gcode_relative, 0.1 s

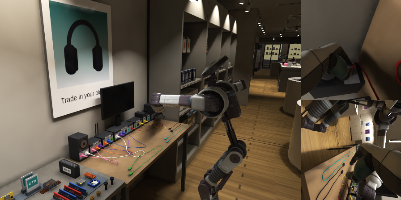R 414 -341 139, 61 44 -66, -50 86 11, 16, tips 21 33 153, 23 84 155, 9 54 92. L 830 -338 57, 73 -11 -67, 3 99 -12, 0, tips 25 -43 152, 25 -68 154, 9 -56 78. Base. Camera -318 1760 835, 49 -84 -24, -86 -50 1

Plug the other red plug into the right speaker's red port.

T1 G91 G1 X0.0 Y0.0 Z0.0 A0.0 B0.0 C0.0 S16.1
T2 G91 G1 X1.0 Y0.1 Z0.6
